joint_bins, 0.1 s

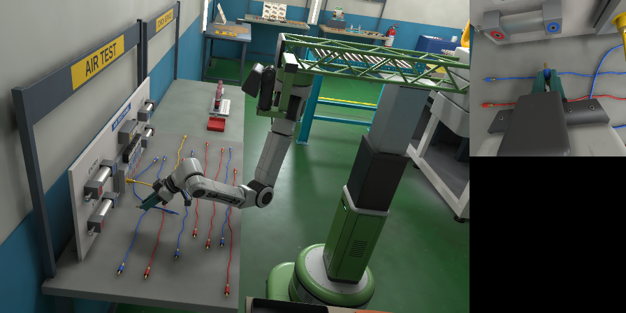R joints -69 16 28 105 -30 -81 28, 816 266 111, 69 7 -72, 10 -100 0, 14. Torso joints 521. Base. Camera 545 1331 953, -2 -87 -49, -99 -4 12

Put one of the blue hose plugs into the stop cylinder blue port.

135 136 129 117 124 132 129 0 128 128 128 128
